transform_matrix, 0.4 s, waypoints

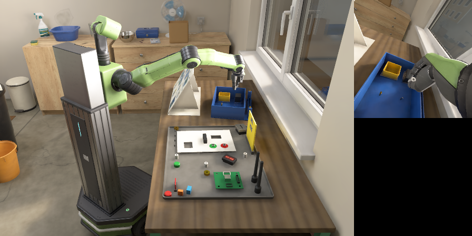R 581 -501 143, 4 9 -99, 97 25 6, 6, tips 15 35 124, 24 55 125, 6 59 125, -10 43 56. Base. Camera -841 -1231 825, 67 56 -49, 63 -78 -2
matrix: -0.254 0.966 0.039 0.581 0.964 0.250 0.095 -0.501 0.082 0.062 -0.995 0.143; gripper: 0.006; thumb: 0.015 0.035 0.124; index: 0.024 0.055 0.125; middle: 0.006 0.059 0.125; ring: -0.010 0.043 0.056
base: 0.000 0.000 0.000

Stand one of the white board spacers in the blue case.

matrix: -0.219 0.975 0.048 0.570 0.976 0.217 0.027 -0.522 0.016 0.053 -0.998 0.073; gripper: 0.000; thumb: 0.016 0.047 0.120; index: 0.022 0.048 0.122; middle: 0.006 0.053 0.123
base: 0.000 0.000 0.001
